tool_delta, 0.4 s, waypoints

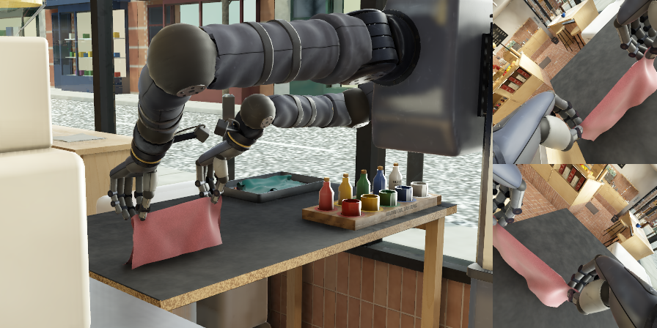R -73 312 1409, -1 100 0, -82 -1 57, 0, tips 16 42 122, 21 56 124, 5 58 124, -13 54 121, -28 56 110. L -207 312 1267, -3 100 4, 55 5 -83, 0, tips 16 -41 122, 21 -55 124, 4 -56 124, -13 -52 122, -28 -54 109. Base. Camera 430, 0 17 99, 100 0 0

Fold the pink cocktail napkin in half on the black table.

R491482486500500501500t500502499i500497499m500500500r500501500l500500500 L514511485500500502500t500497499i500503499m500501500r500500500l500500500 B500500500
